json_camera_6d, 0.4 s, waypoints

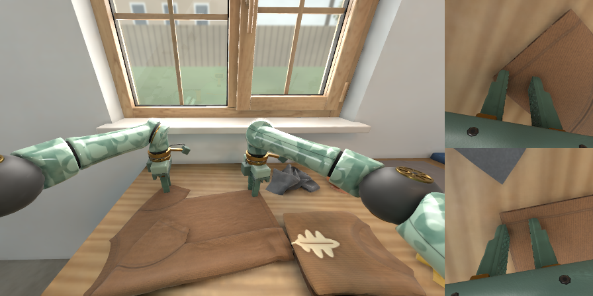R 110 150 532, 0 90 43, 22 42 -88, 25. L -205 141 549, 1 90 44, 20 43 -88, 25. Base. Head 0 26. Camera 1161, 0 -90 -44
{"right": {"position": [0.110, 0.150, 0.532], "rotation": [0.975, -0.098, 0.199, 0.222, 0.423, -0.879], "gripper": 0.025}, "left": {"position": [-0.205, 0.141, 0.549], "rotation": [0.980, -0.093, 0.175, 0.198, 0.428, -0.882], "gripper": 0.025}, "base": [0.000, 0.000, 0.000], "head": [-0.002, 0.450]}

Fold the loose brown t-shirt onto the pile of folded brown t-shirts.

{"right": {"position": [0.110, 0.153, 0.534], "rotation": [0.975, -0.098, 0.199, 0.222, 0.422, -0.879], "gripper": 0.025}, "left": {"position": [-0.205, 0.145, 0.551], "rotation": [0.980, -0.093, 0.176, 0.199, 0.421, -0.885], "gripper": 0.025}, "base": [0.000, 0.000, 0.000], "head": [-0.003, 0.450]}
